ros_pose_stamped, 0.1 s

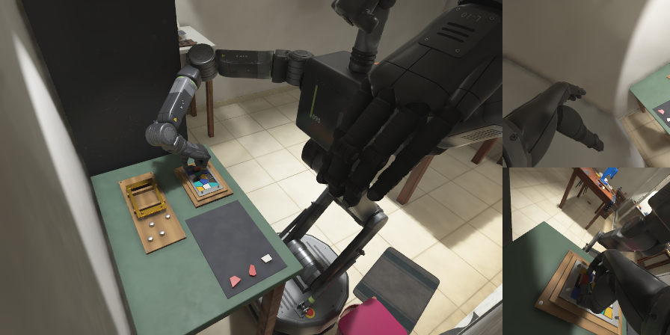R 390 -259 30, -4 0 -100, -100 0 4, 11, tips 18 28 107, 17 65 108, 6 44 65, -10 41 58, -22 40 53. L 456 400 578, 0 0 -100, -100 0 0, 96, tips 15 12 123, 21 -106 124, 4 -106 125, -13 -107 122, -28 -104 102. Base. Camera 689 528 756, -43 -63 -65, -85 52 6
right_pose: {position: {x: 0.3905, y: -0.2593, z: 0.0305}, orientation: {x: 0.706, y: -0.708, z: -0.012, w: 0.013}}
right_gripper: {position: 0.0113}
right_thumb: {thumb_x: 0.0178, thumb_y: 0.0280, thumb_z: 0.1065}
right_index: {index_x: 0.0175, index_y: 0.0649, index_z: 0.1078}
right_middle: {middle_x: 0.0065, middle_y: 0.0437, middle_z: 0.0651}
right_ring: {ring_x: -0.0103, ring_y: 0.0414, ring_z: 0.0577}
right_little: {little_x: -0.0216, little_y: 0.0405, little_z: 0.0526}
left_pose: {position: {x: 0.4558, y: 0.3997, z: 0.5779}, orientation: {x: 0.707, y: -0.707, z: 0.000, w: 0.001}}
left_gripper: {position: 0.0960}
left_thumb: {thumb_x: 0.0150, thumb_y: 0.0120, thumb_z: 0.1231}
left_index: {index_x: 0.0211, index_y: -0.1057, index_z: 0.1242}
left_middle: {middle_x: 0.0040, middle_y: -0.1062, middle_z: 0.1253}
left_ring: {ring_x: -0.0126, ring_y: -0.1069, ring_z: 0.1215}
left_little: {little_x: -0.0282, little_y: -0.1044, little_z: 0.1022}
base: {forward: 0.0000, left: 0.0000, turn_left: 0.000}

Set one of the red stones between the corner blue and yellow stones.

right_pose: {position: {x: 0.3898, y: -0.2612, z: 0.0251}, orientation: {x: 0.701, y: -0.713, z: -0.013, w: 0.013}}
right_gripper: {position: 0.0000}
right_thumb: {thumb_x: 0.0175, thumb_y: 0.0301, thumb_z: 0.1051}
right_index: {index_x: 0.0177, index_y: 0.0606, index_z: 0.1061}
right_middle: {middle_x: 0.0065, middle_y: 0.0437, middle_z: 0.0650}
right_ring: {ring_x: -0.0100, ring_y: 0.0411, ring_z: 0.0580}
right_little: {little_x: -0.0208, little_y: 0.0397, little_z: 0.0534}
base: {forward: -0.0001, left: -0.0002, turn_left: 0.000}
